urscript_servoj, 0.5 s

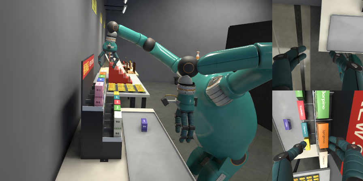R joints 140 65 -93 68 111 -101 32, 587 -263 1144, 10 -1 -99, 99 0 10, 60, tips 0 -39 145, 12 38 147, -12 38 147. L joints 71 136 -51 128 -59 76 -71, 303 438 992, 0 0 -100, 1 -100 0, 62, tips 0 40 145, 12 -39 146, -12 -39 146. Torso joints 412. Base. Camera 550 1127 1293, -11 -97 -21, -99 10 6
servoj([2.4352, 1.1430, -1.6149, 1.1785, 1.9441, -1.7636, 0.5522]) # right
rq_move(134) # right
set_thumb([0.000, -0.039, 0.145]) # right
set_index([0.012, 0.038, 0.147]) # right
set_middle([-0.012, 0.038, 0.147]) # right
servoj([1.2466, 2.3654, -0.8831, 2.2289, -1.0301, 1.3252, -1.2458]) # left
rq_move(129) # left
set_thumb([0.000, 0.040, 0.145]) # left
set_index([0.012, -0.039, 0.146]) # left
set_middle([-0.012, -0.039, 0.146]) # left
set_torso([0.412])
set_base([0.000, 0.000, 0.0000])

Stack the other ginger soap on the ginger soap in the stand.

servoj([2.5027, 1.4059, -1.6004, 1.7068, 2.0905, -1.7806, 0.8416]) # right
rq_move(130) # right
set_thumb([0.000, -0.040, 0.145]) # right
set_index([0.012, 0.039, 0.147]) # right
set_middle([-0.012, 0.039, 0.147]) # right
servoj([1.2484, 2.3681, -0.8821, 2.2295, -1.0282, 1.3261, -1.2466]) # left
rq_move(130) # left
set_thumb([0.000, 0.040, 0.146]) # left
set_index([0.012, -0.038, 0.146]) # left
set_middle([-0.012, -0.038, 0.146]) # left
